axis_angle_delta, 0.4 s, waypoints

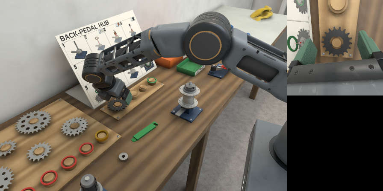R 654 -18 64, -1 -50 -87, -100 1 0, 91. Camera 256 519 548, 38 -71 -59, -89 -46 -2

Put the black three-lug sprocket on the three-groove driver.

position: 0.1 -0.3 -3.1; rotation: 0.08 -0.18 -0.98 0.7
